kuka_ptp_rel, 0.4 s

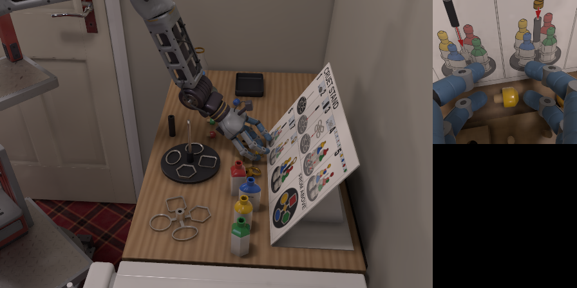R joints -59 77 84 38 -34 75, 612 602 32, 65 41 -64, 53 -85 0, 42, tips 18 -29 147, 18 29 147, -18 29 147, -18 -29 147. Torso joints 595. Base. Camera 1194 -200 827, -54 56 -62, 72 69 0

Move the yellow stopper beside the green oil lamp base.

PTP_REL {A1 0.01, A2 1.19, A3 -1.05, A4 -0.13, A5 -0.09, A6 0.15}
